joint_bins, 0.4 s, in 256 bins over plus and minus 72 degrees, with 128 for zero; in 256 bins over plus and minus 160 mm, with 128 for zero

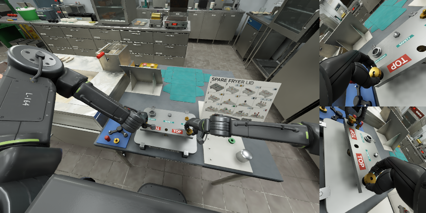R joints 86 51 -113 126 40 -46 55, 427 -98 919, -2 -1 -100, 75 66 -2, 22, tips 12 23 104, 20 58 105, 4 57 105, -9 36 47, -18 35 42. L joints 108 37 -141 132 32 -66 123, 428 153 921, -1 0 -100, -99 -10 1, 23, tips 12 -22 104, 19 -58 105, 4 -58 105, -8 -34 51, -17 -33 47. Torso joints 772. Base. Camera 132 13 1439, 64 12 -76, 18 -98 0

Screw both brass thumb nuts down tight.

122 122 134 130 121 104 156 23 128 128 128 128 128 128 128 128 128 128 128 128 128 128 128 122 143 136 127 123 142 96 26 129 126 125 128 129 127 129 130 127 128 128 126 128 128 127 128 128 128 128
